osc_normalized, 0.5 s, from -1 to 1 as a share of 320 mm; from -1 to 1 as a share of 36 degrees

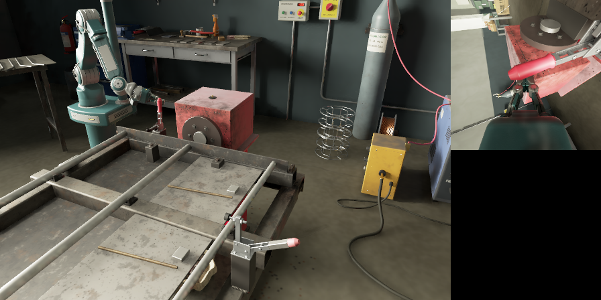R 173 599 970, -29 89 -36, 10 -34 -93, 0. Base. Camera 1341 1460 1460, -80 -38 -46, -42 91 -2

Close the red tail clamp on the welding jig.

[0.081, 0.004, 0.018, 0.000, 0.000, 0.000, 1.00, -0.001, 0.000, 0.001]
